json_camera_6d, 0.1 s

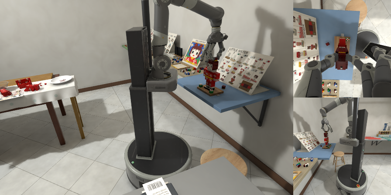R 495 -291 1323, 11 93 35, -93 22 -28, 16, tips 0 -22 175, 30 96 176, 0 18 177, -30 94 176. Base. Camera 1427, -7 -89 -45
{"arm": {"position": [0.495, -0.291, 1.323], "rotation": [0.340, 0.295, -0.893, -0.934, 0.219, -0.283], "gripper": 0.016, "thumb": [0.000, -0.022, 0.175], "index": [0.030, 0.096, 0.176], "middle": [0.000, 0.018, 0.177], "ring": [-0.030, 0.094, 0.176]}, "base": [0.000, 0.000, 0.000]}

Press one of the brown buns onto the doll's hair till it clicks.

{"arm": {"position": [0.494, -0.287, 1.325], "rotation": [0.341, 0.298, -0.892, -0.934, 0.212, -0.286], "gripper": 0.001, "thumb": [0.000, 0.000, 0.166], "index": [0.030, 0.096, 0.176], "middle": [0.000, -0.015, 0.161], "ring": [-0.030, 0.095, 0.176]}, "base": [0.000, 0.000, 0.000]}
